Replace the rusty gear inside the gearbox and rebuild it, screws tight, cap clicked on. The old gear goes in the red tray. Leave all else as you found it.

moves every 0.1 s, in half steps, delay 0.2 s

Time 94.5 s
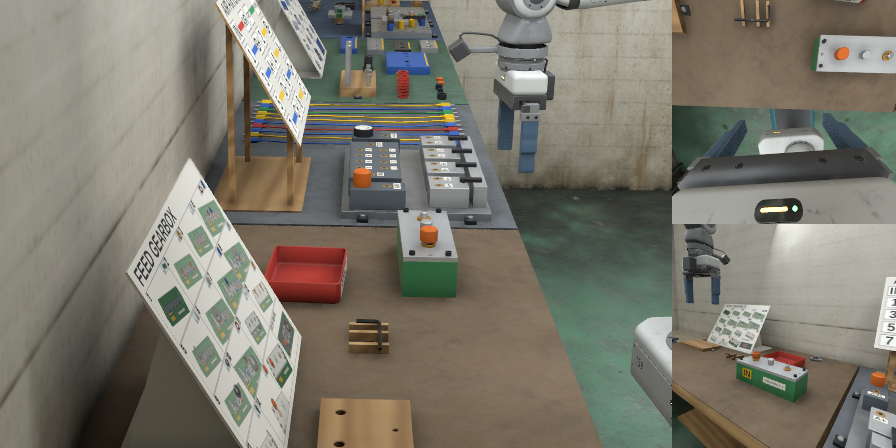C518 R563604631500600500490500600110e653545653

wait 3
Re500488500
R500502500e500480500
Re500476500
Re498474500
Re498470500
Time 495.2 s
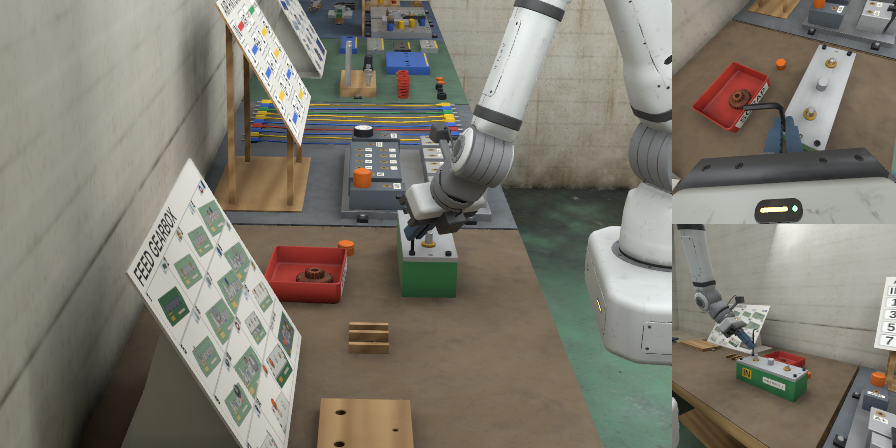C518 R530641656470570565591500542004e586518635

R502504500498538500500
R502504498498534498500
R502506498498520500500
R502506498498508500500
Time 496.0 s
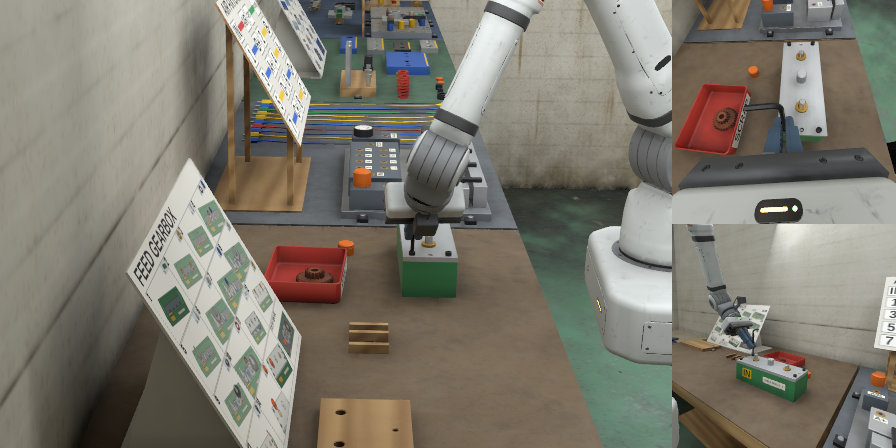C518 R530641656493570571600500509004e580521633

R502506500498538500500
R502506500496538500500
R502506500496536500500
R502504500498534500500
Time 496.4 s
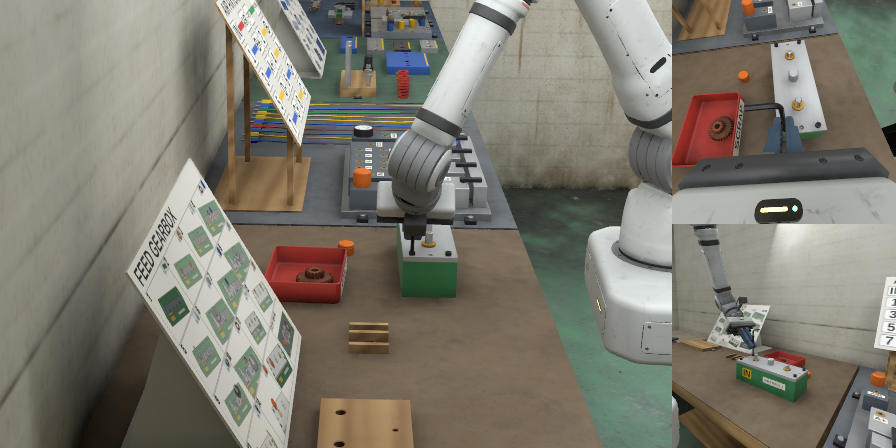C518 R530641656509570571599500488004e574524634

R502504500500522500500
hold
R502504500498502500500
hold
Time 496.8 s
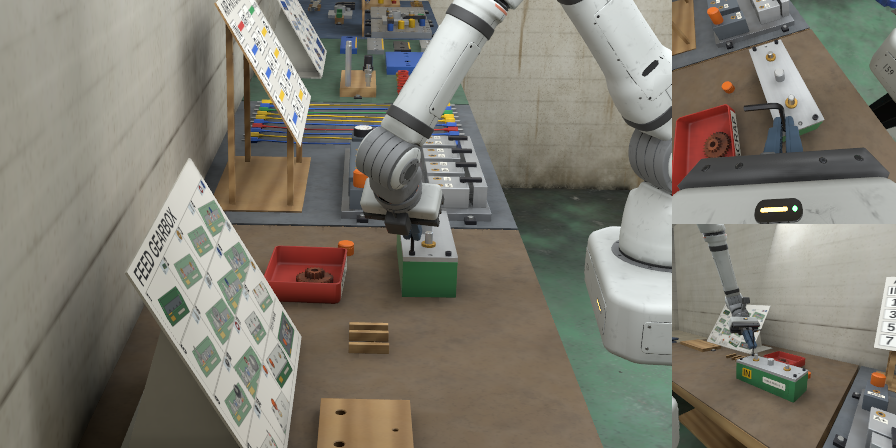C518 R530641656523570568595500468004e571526635

hold
R502504500498516500500
R502504500498530500500
R500502500500536498500
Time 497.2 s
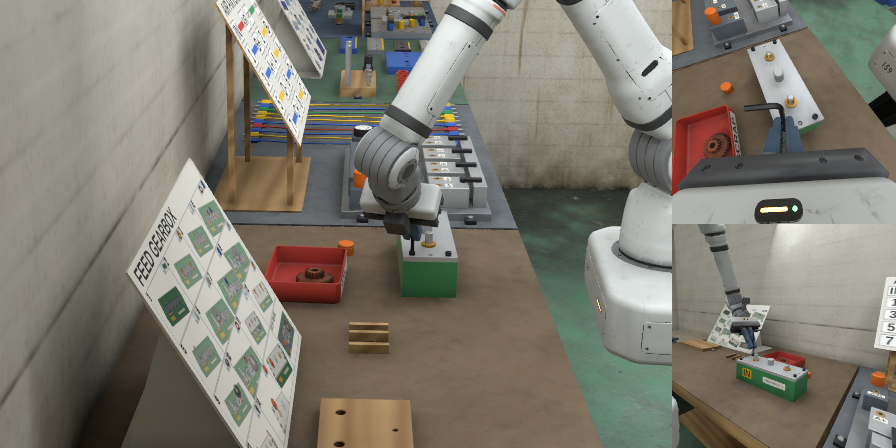C518 R530641656523571567594500467004e570527635

R500500500500538500500
R502500500500538500500
R502500500500534500500
R502500500500520500500
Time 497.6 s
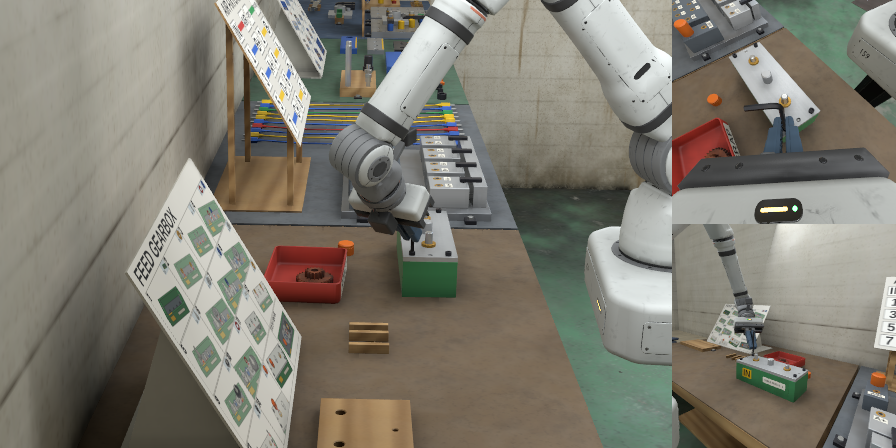C518 R530641656541571557581499442004e565530638

hold
hold
R500500500500502500518
hold
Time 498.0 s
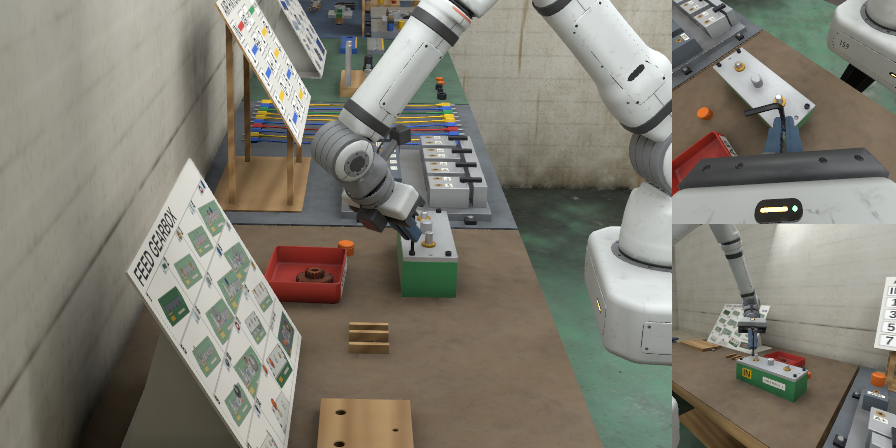C518 R530641656548571552574500433004e563531639

R500500500500500500500
hold
hold
hold
